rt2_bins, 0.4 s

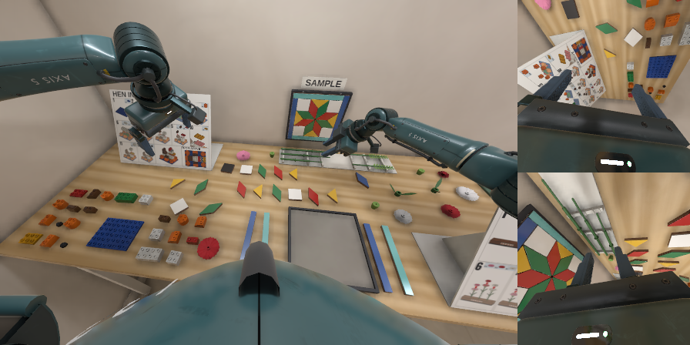R 640 -257 120, 42 39 -82, -90 26 -34, 39. L 485 228 283, 34 27 -90, -83 54 -15, 110. Base. Head 0 46. Camera 110 0 537, 70 0 -72, 0 -100 0

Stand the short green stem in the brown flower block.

0 143 153 88 127 114 155 177 128 128 128 128 128 128 0 128 128 128 128 128
